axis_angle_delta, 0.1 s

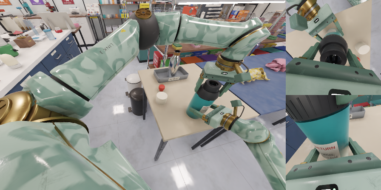R 592 48 65, 29 90 -32, 95 -30 1, 85. L 592 49 175, 0 0 -100, -41 91 0, 84. Base. Camera 172 54 466, 51 47 -72, 68 -74 0

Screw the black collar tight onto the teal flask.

right position: 0.1 0.0 0.0; gripper: 7.5
left position: 0.1 0.0 0.0; gripper: 7.5
base: 0.0 0.0 0.0
